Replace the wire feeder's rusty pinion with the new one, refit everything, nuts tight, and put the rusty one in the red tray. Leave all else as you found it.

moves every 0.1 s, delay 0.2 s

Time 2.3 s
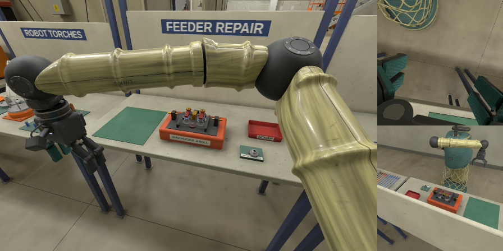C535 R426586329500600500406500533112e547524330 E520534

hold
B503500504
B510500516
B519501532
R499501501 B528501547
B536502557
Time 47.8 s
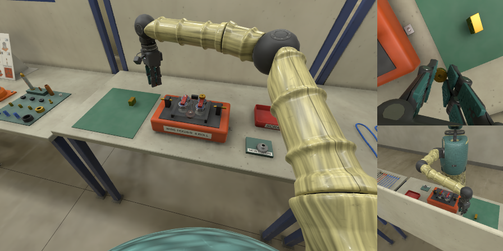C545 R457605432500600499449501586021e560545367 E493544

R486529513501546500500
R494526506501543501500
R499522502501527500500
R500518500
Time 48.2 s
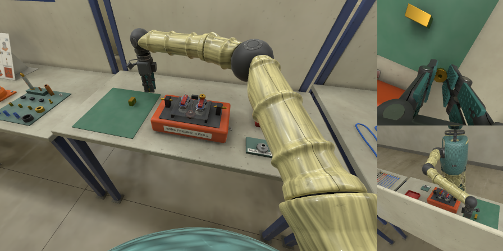C545 R449618439501600499515501599021e546551368 E493544

R499515500
R500512500
R501506499
R501504499
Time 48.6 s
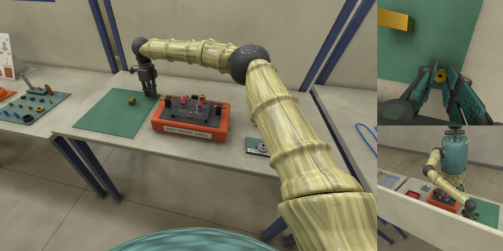C545 R449626440501600500530500595021e545555368 E493544

R500504499500500500500
hold
hold
R500500500
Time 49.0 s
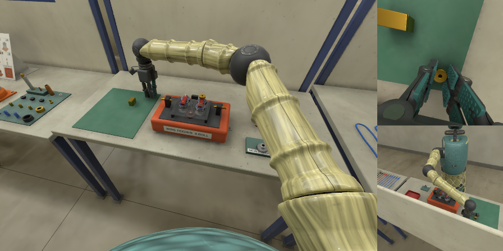C545 R449626440500600501530500595021e545555369 E493544

hold
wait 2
R500500500500500500512
hold
hold
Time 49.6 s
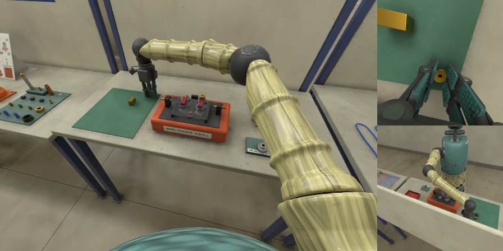C545 R449626440500600500530500595021e545555369 E493544

hold
hold
R500492499
R500481499
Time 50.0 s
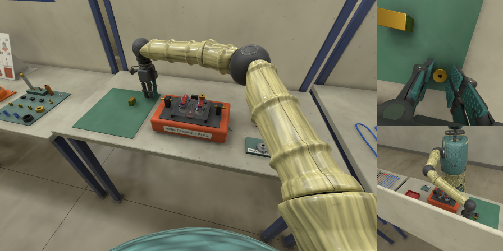C545 R449626440500600500530500595033e545555369 E493544

R503472497500510500500
R507467495500523500500
R515464489500530500500
R525463482500532500500
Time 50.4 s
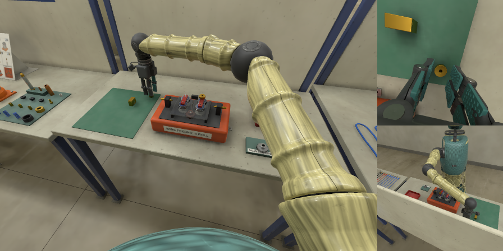C545 R449619439500600500536500593033e546551368 E493544

R531463479500533500500
R532463478499533500500
R533465476499532500500
R535468475499532500500
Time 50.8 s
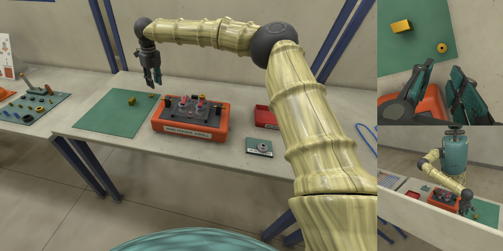C545 R459604433500600501574499567033e558539365 E493544

R539476473500532500500
R541486471499532500500
R542493469499533500500
R544498469499533500500
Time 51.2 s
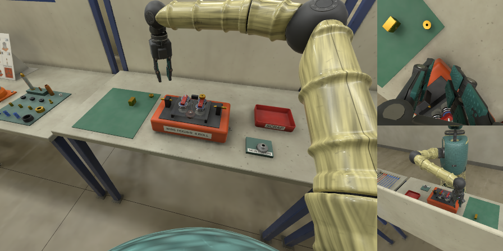C545 R474591422500600501597500525033e577526359 E493544

R544500469499532500500
R544501469499532500500
R543501469499532500500
R543501469499532500500e543493474
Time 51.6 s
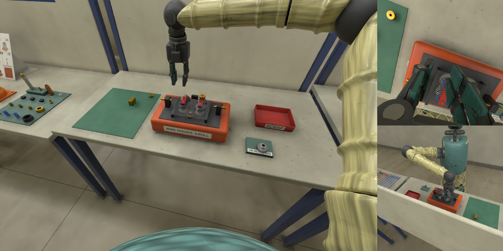C545 R493589409500600501597500477033e597519349 E493544

R536504474499533500500e535496478
R526510481499532500500
R514516490499523500500
R505518496499510499482
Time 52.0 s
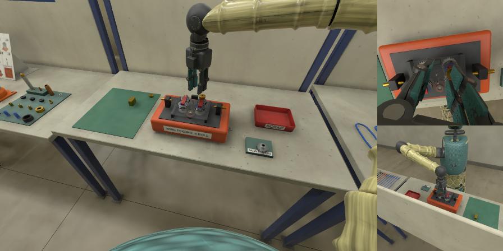C545 R510590397500600501575501434033e615515339 E493544

R501513499
R500506500500501500500
hold
hold
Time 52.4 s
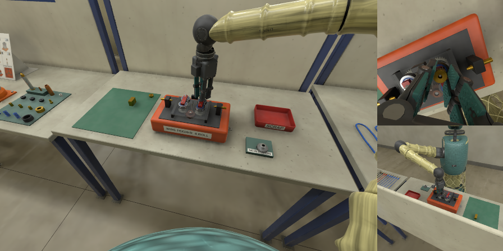C545 R514596394500600500560500420021e618515337 E493544

R500501500500479500500
R500501500500457499490
R500501500500448499500e506518507
R500501500499447500500
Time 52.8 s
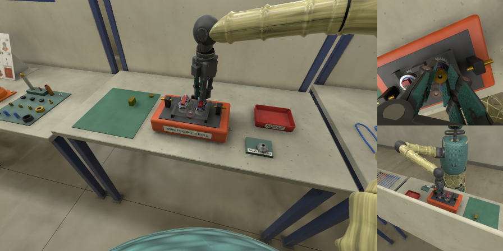C545 R514596394500600500574500433021e619518338 E493544

R500501500499447500500
R500501500500447500500
R500501500500447500500
R500501500500446500500e505517505
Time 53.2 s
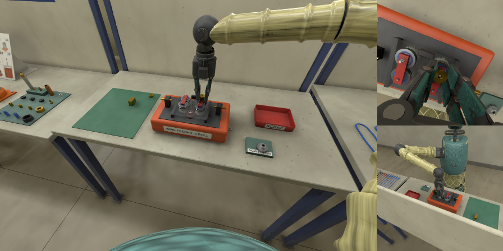C545 R514596394500600500600500495021e621523340 E493544

R500501500500446500500
R500501500500447500500
R500501500500447500500
R500501500500447499500e502514505
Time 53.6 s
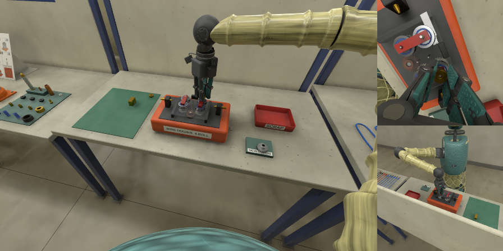C545 R514596394500600500574500567021e622529341 E493544

R500501500500447499500
R500501500500447500500
R500501500500447500500
R500501500500447500500e501513504
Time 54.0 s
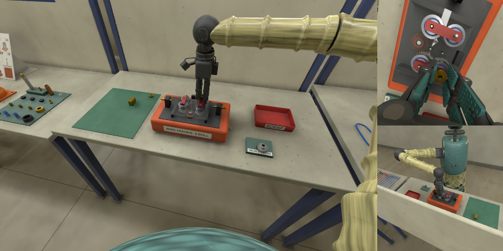C545 R514596394500600500506500600021e623534343 E493544

R500501500500447500500
R500501500500447500500
R500501500500447499500
R500501500500447499500e500512504
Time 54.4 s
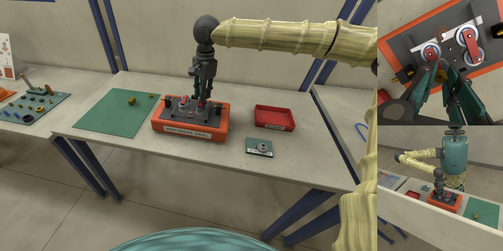C545 R514596394500600500434500575021e624539344 E493544

R500501500500447499500
R500501500500447499500
R500502500500447499500
R500502500500447499500e500510503
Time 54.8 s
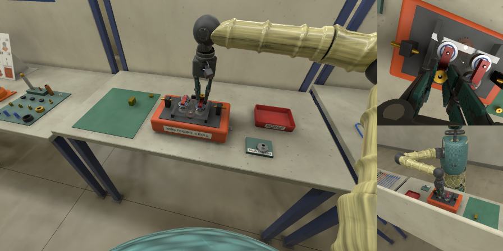C545 R514596394500600500400500507021e625543345 E493544

R500502500500448499500
R500502500500464499500
R500502500500485499500
hold
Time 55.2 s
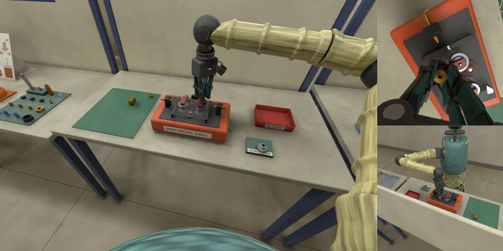C545 R514596394500600500424500435021e625547346 E493544

hold
R500500500500500500500
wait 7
R500501500500521500511
R500501500500543500500
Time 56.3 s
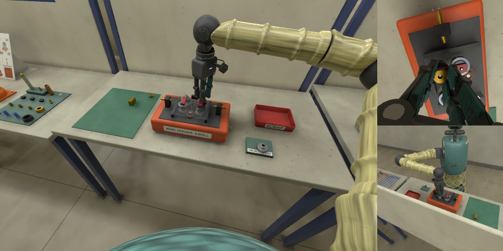C545 R514596394500600500432500426021e625547347 E493544

R499501500500552500500
R499500500500553500500e499492498
R500499500500553500500
R500499500500553500500
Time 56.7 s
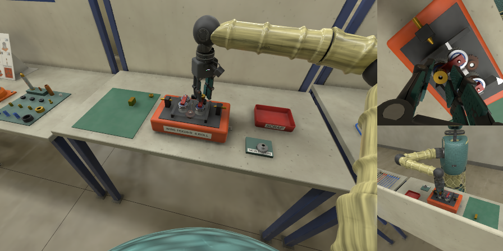C545 R514596394500600500405500468032e624544346 E493544

R499499500500553500500e499491498
R499500499500553500500
R500500499500553500500
R500499500501552500500
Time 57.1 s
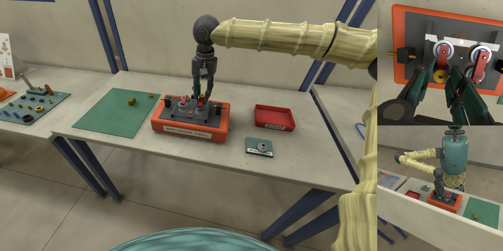C545 R514596394500600500411500546032e624540345 E493544

R499499500501552500500e499491497
R499500500500553500500
R500500500500553501500
R500499500500553501500
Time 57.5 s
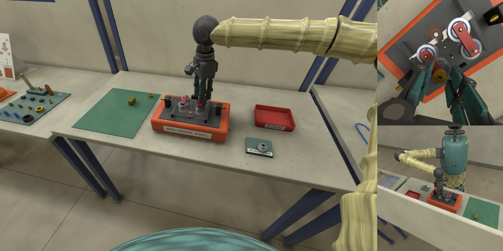C545 R514596394500600501470500595032e623535344 E493544

R500499499500553500500e498489497
R500500499500553500500
R500500500500553500500
R500500500500553500500
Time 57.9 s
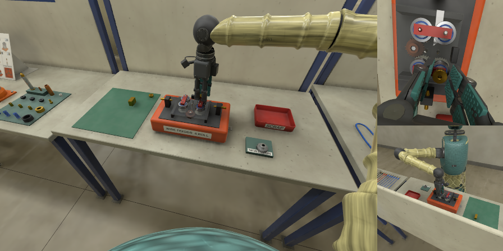C545 R514597394500600500556500583032e622529342 E493544

R499499500501553500500e496488496
R499499499500553500500
R500499500500552500500
R500499500500552500500
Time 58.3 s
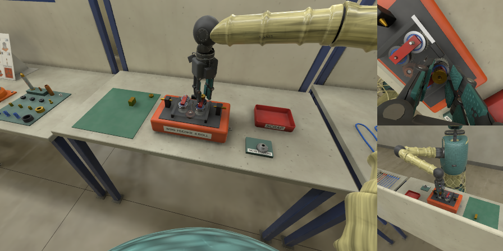C545 R514597394500600500598500518032e621523340 E493544

R499499499500553500500
R499500500500553500500e494486495
R499500500500553500500
R500500500500553500500
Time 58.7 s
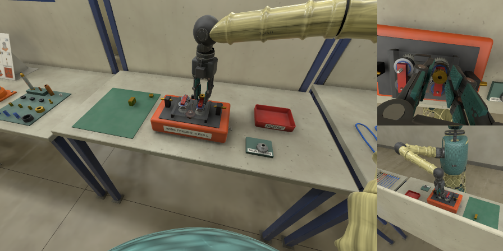C545 R514596394500600500587500452032e619518338 E493544

R500499499500552500483
R500499499500537500500e494488496
R499499500500517500500
R500500500500489500500
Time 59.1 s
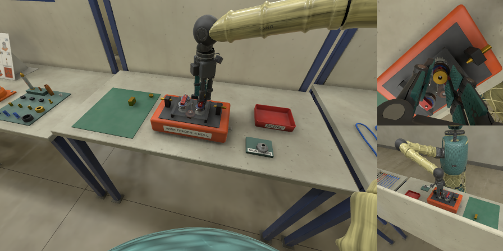C545 R514596394500600500527500404032e615510335 E493544

R500500500500464499500
R500500500500450499500e509519507
R500500500500447500490
R500500500500447500500
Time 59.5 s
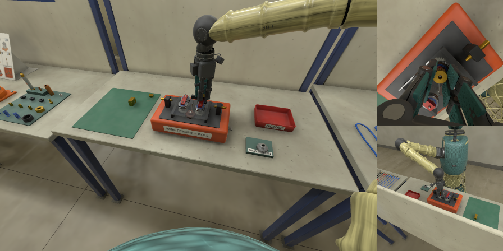C545 R514596394500600500545500411021e617514336 E493544

R500500500500446500500
R500500500500446500500
R500500500500447500500e506518506
R500500500500447500500
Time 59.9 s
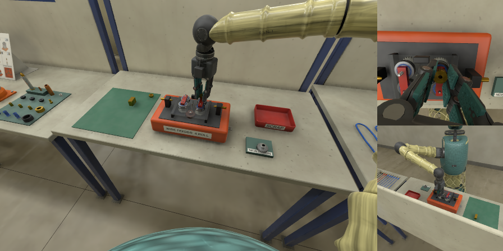C545 R514596394500600500592500461021e619519338 E493544

R500500500500447500500
R500500500500447500500
R500500500500447500500e503515505
R500500500500447499500
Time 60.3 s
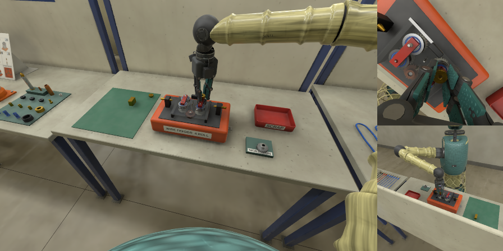C545 R514596394500600500592500539021e622526340 E493544

R500500500500447499500
R500500500500447500500
R500500500500447500500e502514505
R500500500500447500500
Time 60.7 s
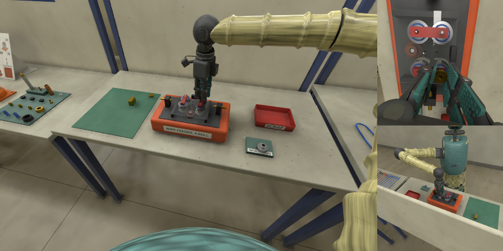C545 R514596394500600500537500593021e623531342 E493544

R500500500500447500500
R500500500500447499500
R500500500500447499500e501513504
R500500500500447499500
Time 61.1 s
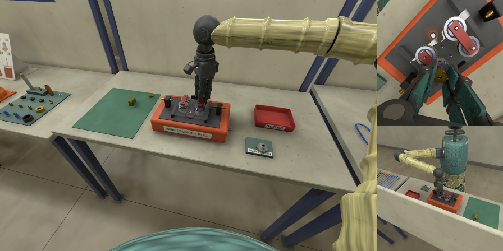C545 R514596394500600500451500587021e624537344 E493544

R500500500500447499500
R500500500500447499500
R500500500500447499500e500512504
R500500500500448499500
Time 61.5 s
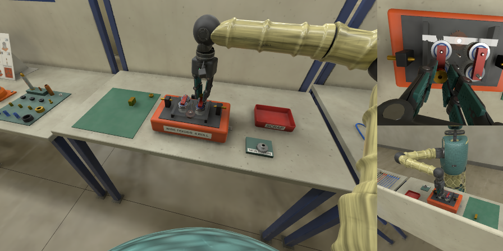C545 R514596394500600500406499535021e625541345 E493544

R500500500500449499500
R500500500500450499500
R500500500500456499500
R500500500500474500500
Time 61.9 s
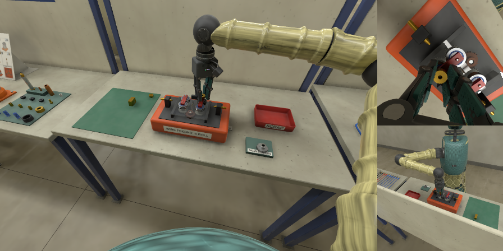C545 R514596394500600500409500459021e625545346 E493544

hold
hold
R500500500500522500511e499499500
R500500500500544500500
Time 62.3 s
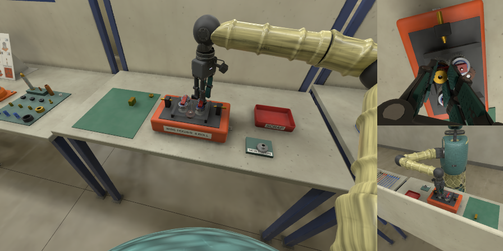C545 R514596394500600500433500426021e625547347 E493544

R500500500500553500500
R499499499500553500500
R499499499500553500500e499492498
R499500500500553500500
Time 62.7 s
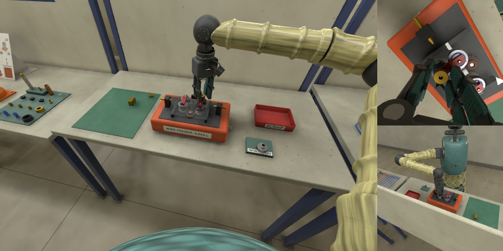C545 R514596394500600500405500468032e625544346 E493544

R500500500500553500500
R500499500500553500500
R499499499500553500500e499491498
R499499500500553500500
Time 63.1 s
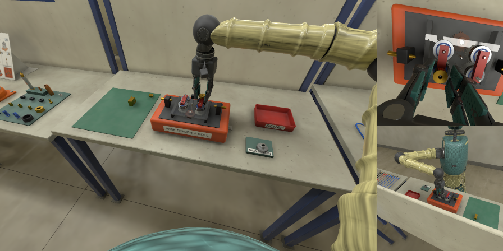C545 R514596394500600500411500545032e624540345 E493544

R500501500500553500500
R500500500500553500500
R500499499501553500500e499492497
R500499500501553500500
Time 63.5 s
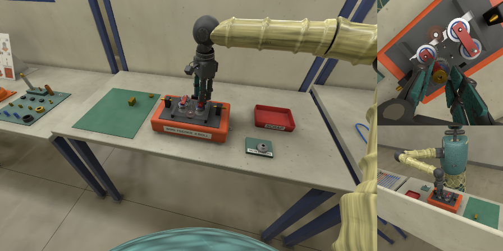C545 R514597394500600500470500595032e623536344 E493544

R500500500500552500500
R499499500500553500500
R499499499500553500500
R500499500500553500500
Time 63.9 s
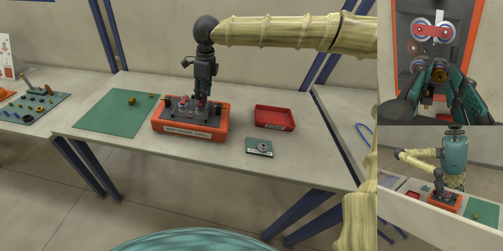C545 R514596394500600500547500588032e622531342 E493544

R500499500501553500500e497489496
R499500500501553500500
R499500500500552500500
R500499500500552501500
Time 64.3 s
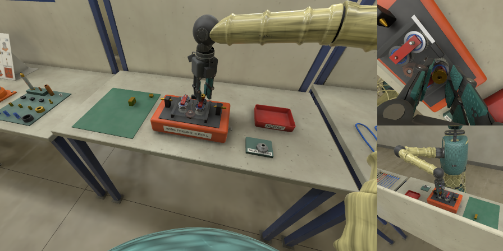C545 R514596394500600500596500528032e621525340 E493544

R500499499500553500500
R500500499500553500500e494484495
R499499500500553500500
R499499500500553500500
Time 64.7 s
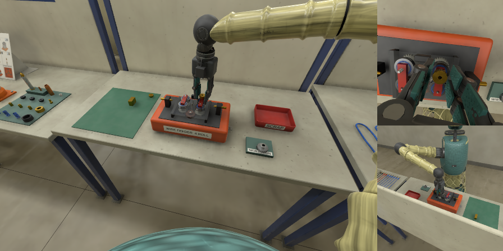C545 R514596394500600500588500452032e619518338 E493544

R500499500501552500483e493484494
R500500499501538500500
R500500500500517500500
R500500500499489500500
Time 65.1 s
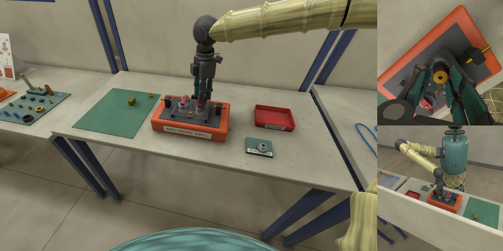C545 R514596394500600500527500404031e616511335 E493544

R500500500500463500500
R500500500500450500500
R500500500500447499490
R500500500500447500500e507519507
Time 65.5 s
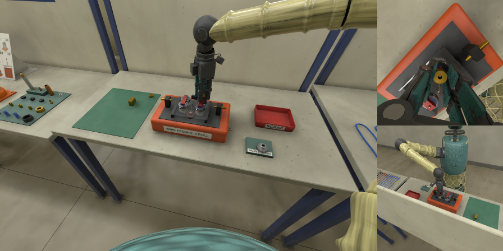C545 R514596394500600500537500407022e617512336 E493544

R500500500500447500500
R500500500500447500500
R500500500500447500500e505517506
R500500500500447500500
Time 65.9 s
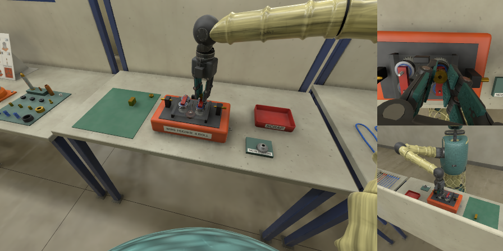C545 R514596394500600500596500471021e620521339 E493544

R500500500500447500500
R500500500500447499500
R500500500500447499500e503515505
R500500500500447500500
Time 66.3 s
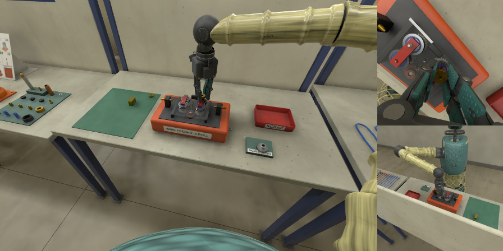C545 R514596394500600500592500539021e622526340 E493544

R500500500500447500500
R500500500500447500500
R500500500500447500500e503514504
R500500500500446500500
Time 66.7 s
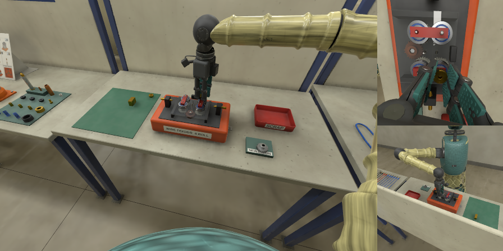C545 R514596394500600500537500593021e623532342 E493544

R500500500500447500500
R500500500500447499500
R500500500500447499500e501512504
R500500500500447500500
